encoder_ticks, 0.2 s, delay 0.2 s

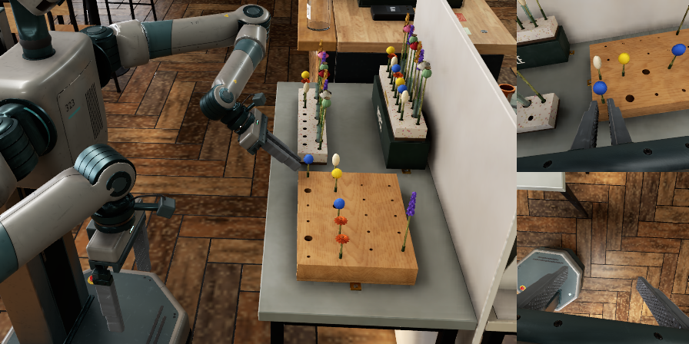R joints 105 83 -84 133 -74 104 -128, 378 -424 187, 0 0 -100, 0 -100 0, 128. L joints 91 36 -105 135 34 -94 108, 603 152 91, 74 7 -67, 9 -100 -1, 17. Torso joints 584. Base. Camera 715 -1048 926, -14 80 -58, 99 16 -1
3239,2992,1095,3564,1204,3227,597,128,3085,2456,853,3588,2437,974,3279,17,584,0,0,2048

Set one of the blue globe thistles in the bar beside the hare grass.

3239,2992,1095,3565,1204,3227,597,128,3056,2461,842,3527,2399,1027,3251,17,584,0,0,2048
